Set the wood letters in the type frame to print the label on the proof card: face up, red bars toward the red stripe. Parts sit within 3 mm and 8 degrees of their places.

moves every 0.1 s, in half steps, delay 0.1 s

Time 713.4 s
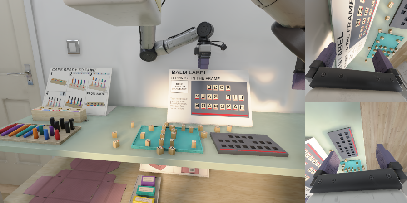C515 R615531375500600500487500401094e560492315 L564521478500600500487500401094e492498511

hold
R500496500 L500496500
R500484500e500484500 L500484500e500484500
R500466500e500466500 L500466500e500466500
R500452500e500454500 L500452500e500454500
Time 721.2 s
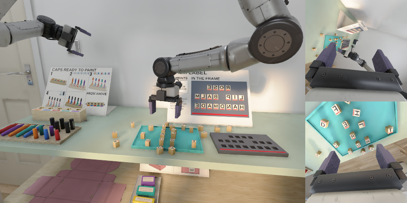C515 R510561411500600500591500458094e573494364 L417493468586542528541409511094e372487375

B499501519
B499500510
hold
hold
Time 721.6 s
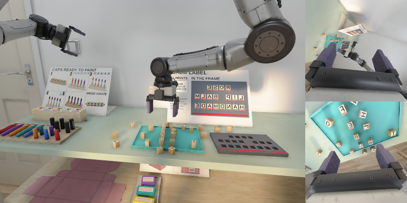C515 R508561413500600500592500462094e573494368 L413493466585542532540409512094e372487371

hold
hold
E495500
E476500
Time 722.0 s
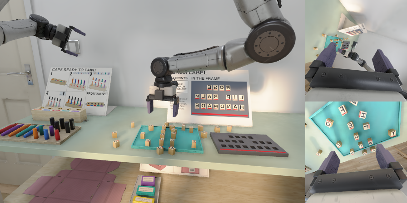C515 R508561413500600500592500461094e573494368 L413493466585542532540409512094e372487371

E447500
E413499
E382499
E359499
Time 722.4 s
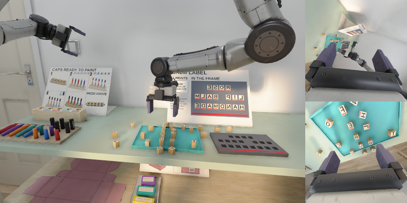C515 R508561413500600500592500461094e573494368 L413493466585542532540409512094e372487371

E345499
E343499
E352499
E371500
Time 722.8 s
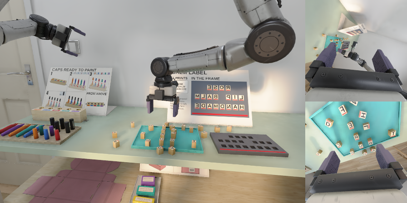C515 R508561413500600500592500461094e573494368 L413493466585542532540409512094e372487371

E399500
E435500
hold
hold
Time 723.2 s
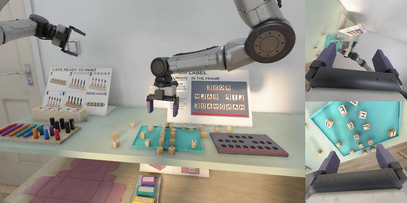C515 R508561413500600500592500461094e573494368 L413493466585542532540409512094e372487371

hold
hold
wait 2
R500504500500510500500
R500510500500522500460
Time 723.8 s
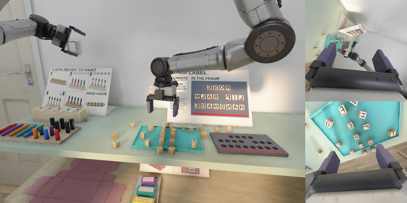C515 R508561413500600500592500461094e573494367 L413493466585542532540409512094e372487371

R500520500500544500460
R500528500500564500460
R500538498500580500460e461518460
R500546498500590500460e454520458
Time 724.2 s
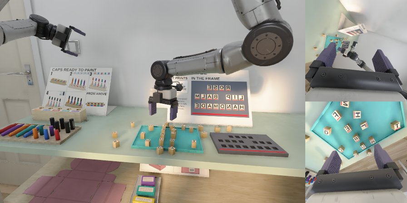C515 R509565413500600500577500437081e569496363 L413493466585542532540409512094e372487371

R502548500500596500460e450520457
R500546500502596500500e445520456
R500540500502586500500e447516462
R500534498500574500500e451512469
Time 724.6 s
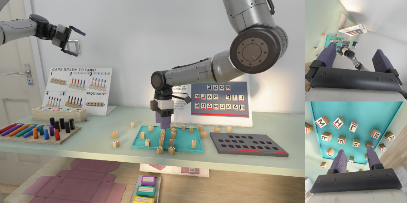C515 R509575412500600500513500401043e556501352 L413493466585542532540409512094e372487371

R502524500500554500500e464508478
R500516500500534500500e476506488
R502506500502514500500
R500502500502504500500
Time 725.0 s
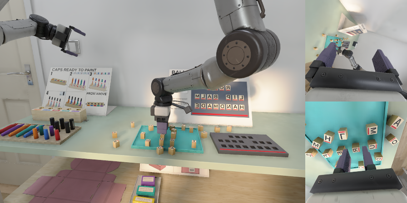C515 R509580412500600500478500402032e551502349 L413493466585542532540409512094e372487371

R500500500500500500500
hold
hold
R500516500
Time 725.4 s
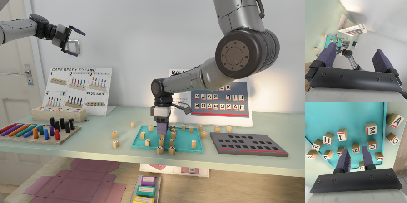C515 R509580412500600500478500403032e551502349 L413493466585542532540409512094e372487371

R500532500500498500477
R500530500
R500516500
hold
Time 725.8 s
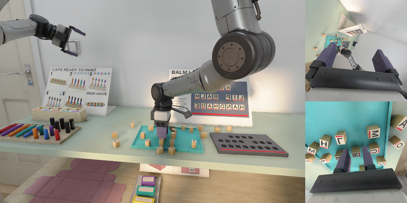C515 R509585412500600500479500402032e549503351 L413493466585542532540409512094e372487371

R500502500
hold
R500500500500500500472
hold
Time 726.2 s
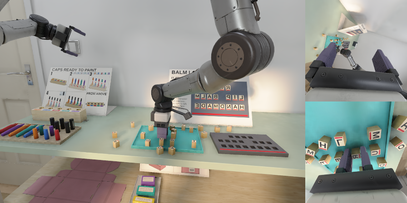C515 R509586412500600500479500402020e549503351 L413493466585542532540409512094e372487371

hold
hold
hold
R500476498
R502454500
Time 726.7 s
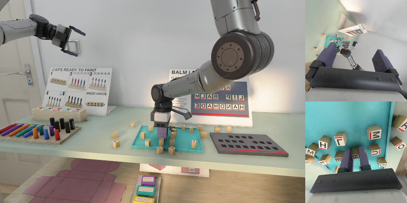C515 R509584412500600500479500402019e549503350 L413493466585542532540409512094e372487371

R514450498e526490489
R529462501e535486493
R558478502500498500500e546482494
R583492502500496500500e556474494
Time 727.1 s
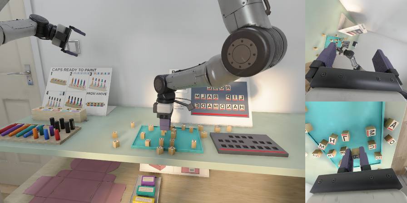C515 R515576412500600500479500402019e556500348 L413493466585542532540409512094e372487371

R608500501500496500500e569468495
R618500501500496500500e573462496
R626500501500496500500e571458496
R626500501500496500500e567456497
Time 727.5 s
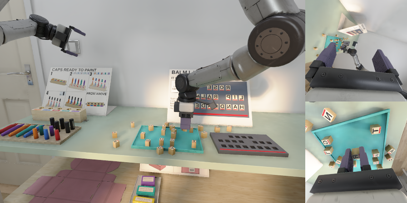C515 R538575412500600500482500402019e571492347 L413493466585542532540409512094e372487371

R624500501500496500500e562456501
R624500501500494498500e559458504
R626500501500494498500
R626500501500494500500
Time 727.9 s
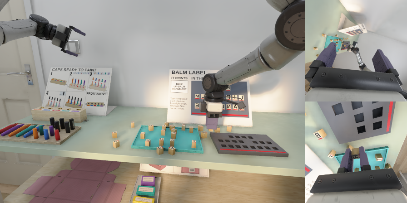C515 R565576412500600500486500401019e583484347 L413493466585542532540409512094e372487371

R624502501
R622504502500496500500
R612512500500496500500
R598516502502496500500
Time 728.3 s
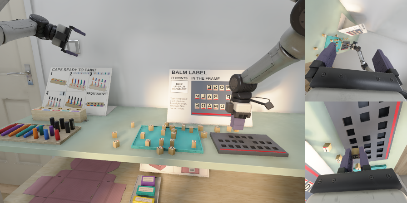C515 R590577412500600500489500401019e590478350 L413493466585542532540409512094e372487371

R568518501
R541514500500498498500
R516508500
R504502501
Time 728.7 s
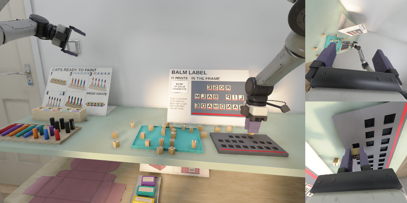C515 R600580412500600500490500400019e590478353 L413493466585542532540409512094e372487371

hold
hold
R500510500
R500520500
R498524500
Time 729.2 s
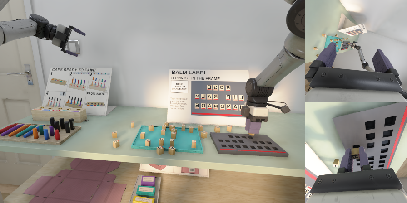C515 R600582413500600500490500400019e589480354 L413493466585542532540409512094e372487371

R498520500
R500518500
R500516500e497504513
R500510500
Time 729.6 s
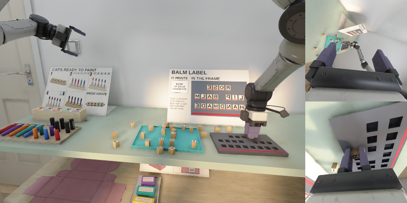C515 R600586413500600500490500400019e588482356 L413493466585542532540409512094e372487371

R500504500
hold
hold
R500500500500500500510
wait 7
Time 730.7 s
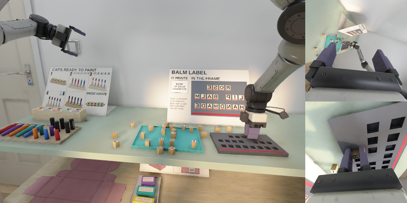C515 R600586413500600500490500400019e588481357 L413493466585542532540409512094e372487371

hold
hold
hold
hold
R500476500
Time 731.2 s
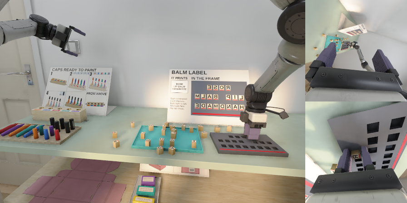C515 R600586413500600500490500400029e588481357 L413493466585542532540409512094e372487371

R498456499500498500497
R490460494500490500500
R471478493500480502500
R440492484500462502500
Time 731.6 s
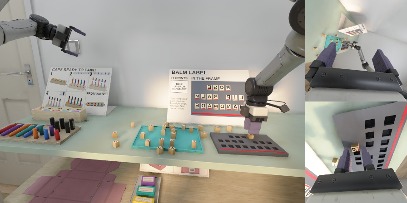C515 R597579412500600500498500400026e591477352 L413493466585542532540409512094e372487371

R415498476500444500500
R391502470500428500500
R374502468500420500500
R369500465500416500500
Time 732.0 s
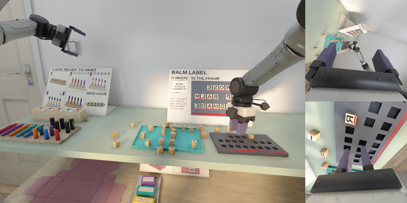C515 R577579406500600500544500410026e590477348 L413493466585542532540409512094e372487371

R369500463500414500500
R371500465500414500500e484518504
R371500465498416500500
R371500465498414500500
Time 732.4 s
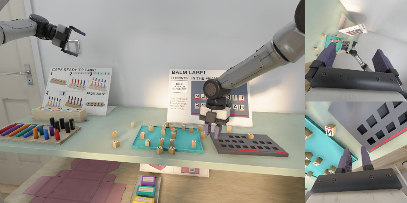C515 R549579399500600500588500453026e586480348 L413493466585542532540409512094e372487371

R371500465500414500500
R369500465500414500500
R374502466500418500500
R385506469498424500500e456540532
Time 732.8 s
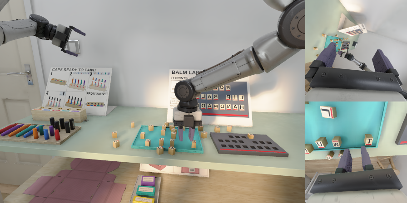C515 R522579392500600500599500513026e578489351 L413493466585542532540409512094e372487371

R400510474498434500500e457536536
R430512483500454500500
R455512487500472500500
R482508492500486500500
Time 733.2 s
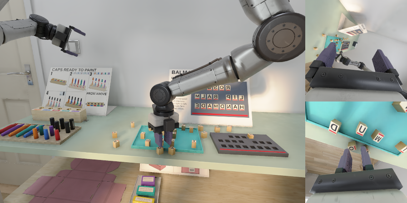C515 R506581387500600500588500547026e570495356 L413493466585542532540409512094e372487371

hold
R500500500
hold
R500502500
R500516502
R500530502498500500483
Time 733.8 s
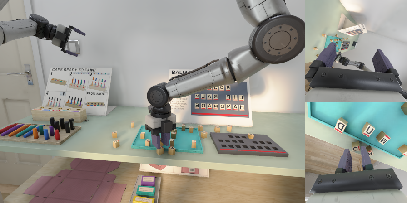C515 R506582387500600500587500549026e569495357 L413493466585542532540409512094e372487371

R500528502
R500518500
hold
hold
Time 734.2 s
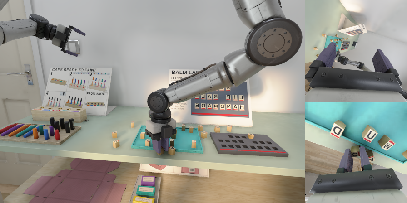C515 R506586388500600499587500549020e568496358 L413493466585542532540409512094e372487371

R500502500500500502490
R500502500500500502491
hold
hold
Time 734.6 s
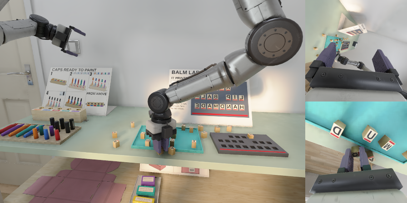C515 R506586388499600500587501549019e568496358 L413493466585542532540409512094e372487371

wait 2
R498480500
R500456500500502500500
R513448503500510500500
R529456507500520498500
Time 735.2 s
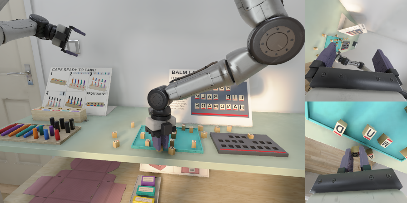C515 R506581388499600500588501548019e571494356 L413493466585542532540409512094e372487371

R554468517500538500500e537474484
R578480523500556500500e545466480
R602492530500572500500e545460476
R612498533500580500500
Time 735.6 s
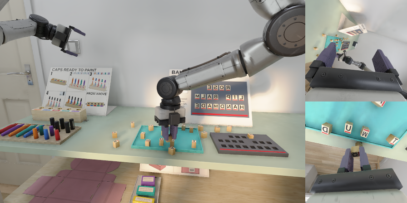C515 R519575391500600499598500519019e579488352 L413493466585542532540409512094e372487371

R619500536502584500500
R621500537502586500500
R619500536500586500500
R619502536500586500500
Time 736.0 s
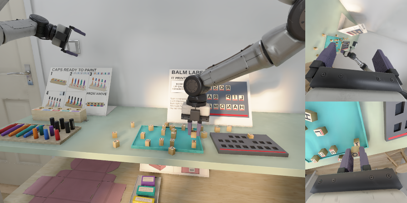C515 R543575399499600500591501458019e586480347 L413493466585542532540409512094e372486371

R620500535500584498500e522476498
R619500536500584500500e519482503
R619502538500584500500e514488507
R616506534500584500500
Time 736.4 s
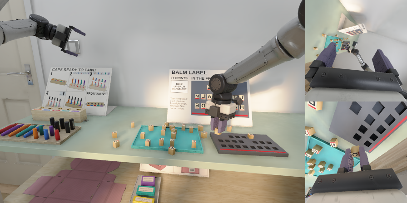C515 R568575406499600500550500413019e590476347 L413493466585542532540409512094e372487371

R605512533500576498500
R591518526500566498500
R563518519500548500500
R540512510502528500500
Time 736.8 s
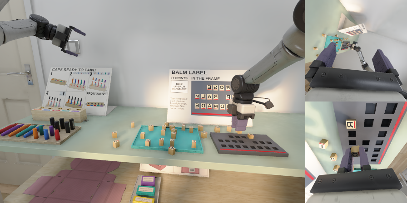C515 R589578412500600500499500400019e589478351 L413493466585542532540409512094e372487371

R518506506502512500500
hold
hold
hold
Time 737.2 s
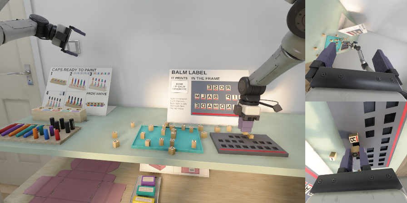C515 R593579413500600501491501400019e589479351 L413493466585542532540409512094e372487371

R498510500
R498520500498500499500
R498524500
R500522500
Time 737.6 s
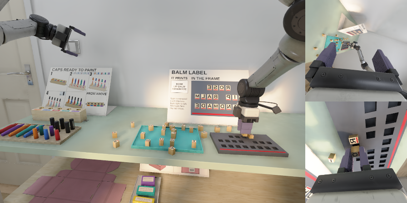C515 R592582413500600500490500400019e587481353 L413493466585542532540409512094e372487371

R502518500
R500516500
R498510500
R500504500
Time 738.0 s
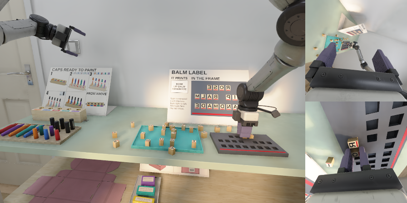C515 R593585413501600500491500400019e585483354 L413493466585542532540409512094e372487371

hold
hold
R500500500500500500510
hold
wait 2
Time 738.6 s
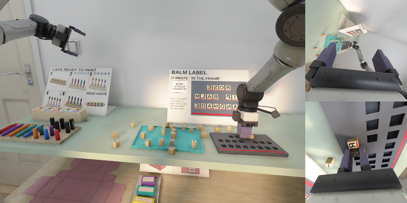C515 R593585413500600500491500400024e585483354 L413493466585542532540409512094e372487371

hold
hold
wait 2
R500476500
R498456500500500500503
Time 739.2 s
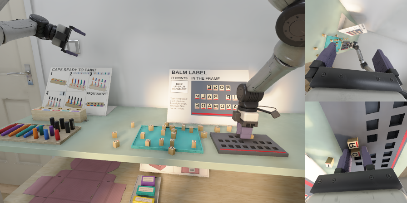C515 R592584413500600500491500400029e586482354 L413493466585542532540409512094e372487371

R491462504500502500500
R472482511500504500500
R440496526500508502500e490514509
R417500538500510500500
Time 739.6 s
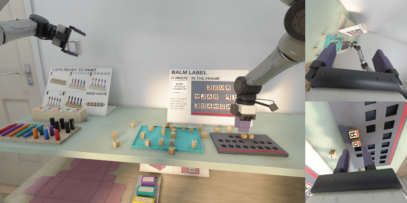C515 R587579416500600500488500401032e587481352 L413493466585542532540409512094e372487371

R394500548500512500500
R381500551500514500500
R375502552500516500500
R376500554500516500500e438548539
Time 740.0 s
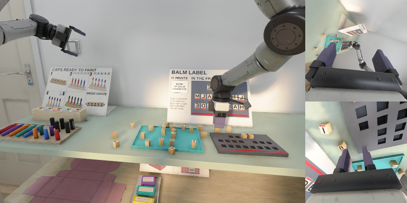C515 R563579426500600500478500402032e577491357 L413493466585542532540409512094e372487371

R376500554500514500500e435546543
R376500556500514500500e427544547
R376500554500516500500e422542549
R378500554500516500500
